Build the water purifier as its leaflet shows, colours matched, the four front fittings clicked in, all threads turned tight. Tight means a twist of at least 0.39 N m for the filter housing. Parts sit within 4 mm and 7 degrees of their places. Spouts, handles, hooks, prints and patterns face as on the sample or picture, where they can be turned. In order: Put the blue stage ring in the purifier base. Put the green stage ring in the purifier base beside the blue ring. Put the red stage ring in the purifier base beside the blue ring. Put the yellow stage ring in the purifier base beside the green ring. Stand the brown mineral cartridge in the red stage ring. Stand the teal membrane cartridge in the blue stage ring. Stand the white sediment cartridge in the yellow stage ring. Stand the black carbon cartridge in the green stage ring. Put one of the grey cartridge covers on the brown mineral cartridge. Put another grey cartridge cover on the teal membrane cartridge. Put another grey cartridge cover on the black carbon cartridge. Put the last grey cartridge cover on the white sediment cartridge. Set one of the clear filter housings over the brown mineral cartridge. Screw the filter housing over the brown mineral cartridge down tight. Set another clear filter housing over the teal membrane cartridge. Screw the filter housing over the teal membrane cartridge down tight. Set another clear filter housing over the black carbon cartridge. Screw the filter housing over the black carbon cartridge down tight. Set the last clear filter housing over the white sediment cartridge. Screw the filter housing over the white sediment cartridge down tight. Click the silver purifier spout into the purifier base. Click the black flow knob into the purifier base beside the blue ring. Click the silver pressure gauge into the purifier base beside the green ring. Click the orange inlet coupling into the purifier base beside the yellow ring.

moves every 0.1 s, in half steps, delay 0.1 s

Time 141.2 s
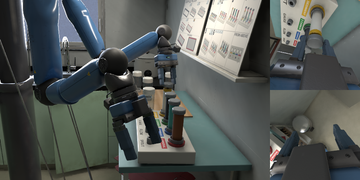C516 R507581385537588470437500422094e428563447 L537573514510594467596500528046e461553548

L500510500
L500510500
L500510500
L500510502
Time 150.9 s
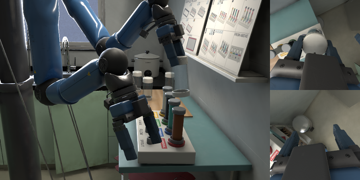C516 R507581385537588470437500422094e428563447 L537540454532592477445498416060e470534512

L503530470512514514500
L500530490510508510500
L500522500506504506500
L500510502502502504500
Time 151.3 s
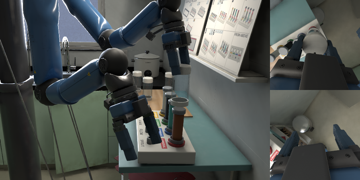C516 R507581385537588470437500422094e428563447 L538546447521596484438500422060e473526505

L500502502
L500500502
hold
L500502500
L500510502
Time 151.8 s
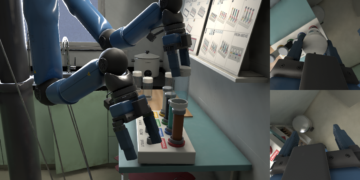C516 R507581385537588470437500422094e428563447 L538547447520597484437500422060e474525506

L502520502
L502532502
L500542500
L498556500
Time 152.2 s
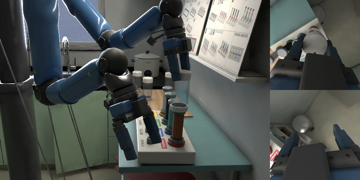C516 R507581385537588470437500422094e428563447 L539551448520597484437500422060e473527506

L498568500
L498572500
L500572500
L500558500
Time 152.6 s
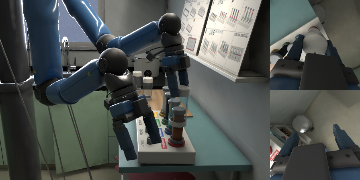C516 R507581385537588470437500422094e428563447 L538566447520597484437500422060e470532509

L498542502
L498520502
hold
L500498500
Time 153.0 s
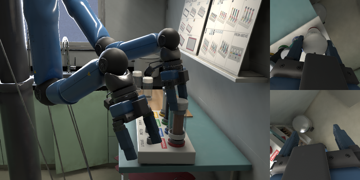C516 R507581385537588470437500422094e428563447 L538576448520597484437500422060e469534510

hold
hold
L500502500
L500504500
L500506500
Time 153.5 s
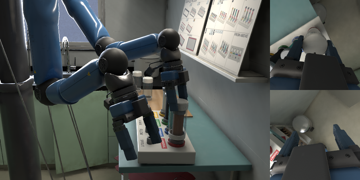C516 R507581385537588470437500422094e428563447 L538576448520597484437500422060e469534510

L500506500
L500508500
L498508500
L498508500
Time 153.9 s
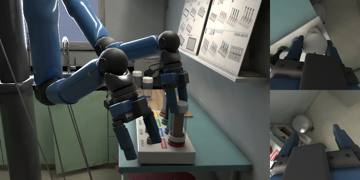C516 R507581385537588470437500422094e428563447 L539578447520597484437500422060e469534510

L500498500
hold
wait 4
L500500502500500500510
L500500502500500500507
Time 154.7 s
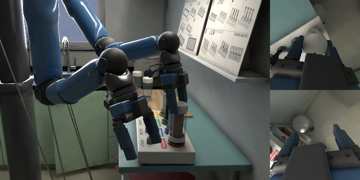C516 R507581385537588470437500422094e428563447 L538578447520597484437500422060e469534510

hold
hold
hold
L498500500502500502500
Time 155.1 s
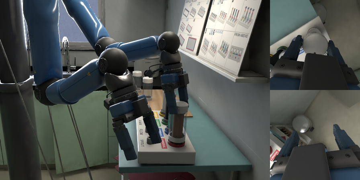C516 R507581385537588470437500422094e428563447 L539578448520597484437500422067e469534510

L498500500506500506500
L500500498510500512500
L500500498512500516500
L500500500514500518500
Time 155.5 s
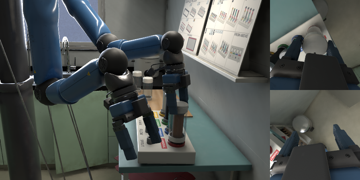C516 R507581385537588470437500422094e428563447 L538579447514599489437500422067e471530508

L500500502514500518500
L498500502510500514500
L498500502506498510500
L498498500504482506500
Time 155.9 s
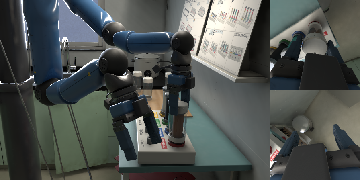C516 R507581385537588470437500422094e428563447 L538579448502600499437500422067e478518503

L498498500502460502500
L498500500500432500500
L500500500500406500500
L500498500500396500500
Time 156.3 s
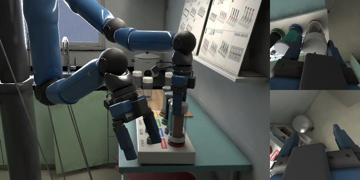C516 R507581385537588470437500422094e428563447 L538579448500600500473500404067e479515501

L500498500500394500500
L500500500500394500500
L500500500500392500500
L500498500500392500500
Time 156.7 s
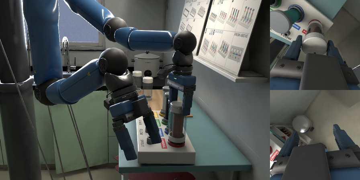C516 R507581385537588470437500422094e428563447 L538579448500600500551500414067e479514501

L500498500500394500500
L500500500500394498500
L500500500500392498500
L498500500500392500500
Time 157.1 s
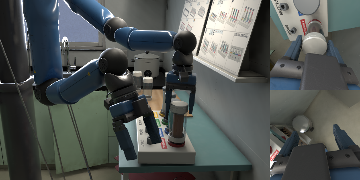C516 R507581385537588470437500422094e428563447 L538579448500600500598500479067e479514501

L500498500500394500484
L500498500500412500500
L500500500500436500500
L500500502500464500500
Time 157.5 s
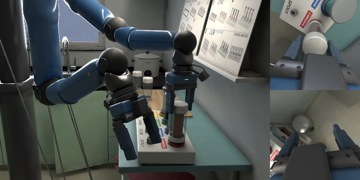C516 R507581385537588470437500422094e428563447 L538579447500600500587500549065e479514501

L500500502500486500500
hold
L500500500
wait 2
L500500500500518500500
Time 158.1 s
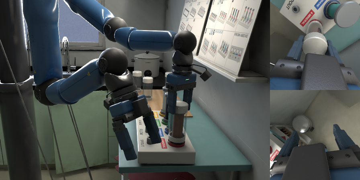C516 R507581385537588470437500422094e428563447 L538579448500600500582500557060e479514501

L500500500500544500500
L500500500500572500500
L500500500500592500500
L500500500498600500500
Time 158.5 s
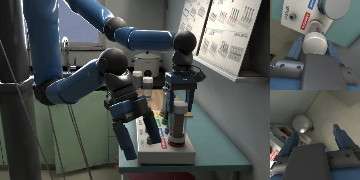C516 R507581385537588470437500422094e428563447 L538579448500600500598500519060e479514501

L500500500498602500500
L500500500500602500500
L500500500500600500500
L500500500498602500500
